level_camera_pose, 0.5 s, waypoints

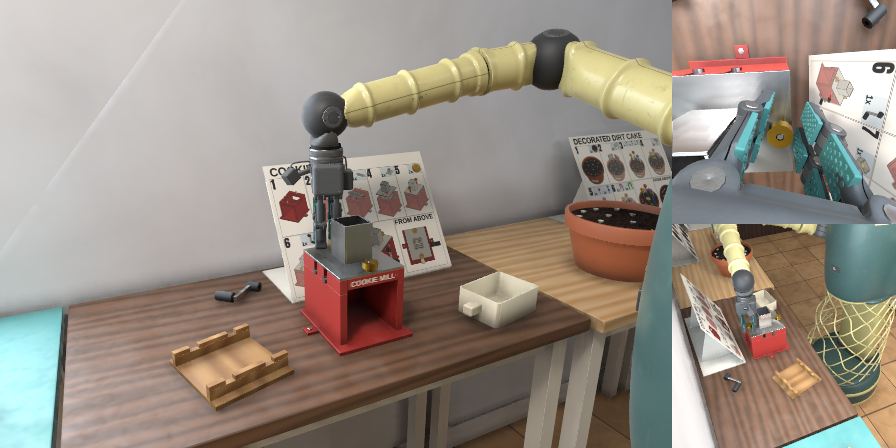R -19 313 913, 0 100 -1, -11 1 99, 32. Base. Camera 469, 0 30 95, 100 1 0
R495578478500600499489501599032 B500500500

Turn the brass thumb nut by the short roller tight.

R495578479500600499498501600012
